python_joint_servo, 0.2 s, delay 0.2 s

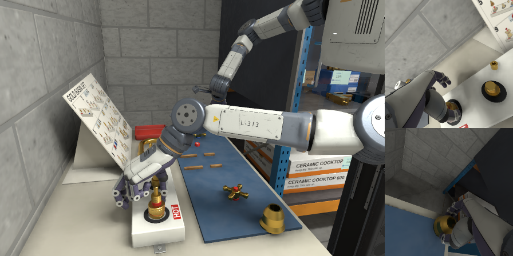R joints 49 71 -95 105 43 -86 156, 343 -484 37, 0 0 -100, -26 -97 0, 40, tips 15 18 124, 24 73 125, 7 73 125, -10 43 56, -22 42 51. L joints 42 13 -47 65 15 -60 39, 683 110 69, 0 0 -100, -100 0 0, 67, tips 16 -6 124, 24 -88 126, 6 -88 125, -10 -40 66, -21 -39 60. Torso joints 900. Base. Camera 680 586 416, -20 -92 -35, -98 21 2
right.servo_j([0.858, 1.243, -1.664, 1.833, 0.759, -1.494, 2.723])
right.gripper.move(0.040)
right.move_thumb(0.015, 0.018, 0.124)
right.move_index(0.024, 0.073, 0.125)
right.move_middle(0.007, 0.073, 0.125)
right.move_ring(-0.010, 0.043, 0.056)
right.move_little(-0.022, 0.042, 0.051)
left.servo_j([0.733, 0.233, -0.816, 1.137, 0.256, -1.043, 0.685])
left.gripper.move(0.067)
left.move_thumb(0.016, -0.006, 0.124)
left.move_index(0.024, -0.088, 0.126)
left.move_middle(0.006, -0.088, 0.125)
left.move_ring(-0.010, -0.040, 0.066)
left.move_little(-0.021, -0.039, 0.060)
torso.move(0.900)
base.move(0.000, 0.000, 0.000)

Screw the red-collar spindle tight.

right.gripper.move(0.025)
right.move_thumb(0.017, 0.040, 0.119)
right.move_index(0.023, 0.062, 0.123)
right.move_middle(0.006, 0.062, 0.122)
right.move_little(-0.021, 0.041, 0.051)
left.servo_j([0.666, 0.235, -0.773, 1.233, 0.089, -1.200, 0.933])
left.gripper.move(0.062)
left.move_thumb(0.015, -0.006, 0.124)
left.move_index(0.024, -0.083, 0.126)
left.move_middle(0.006, -0.081, 0.125)
left.move_little(-0.021, -0.039, 0.059)
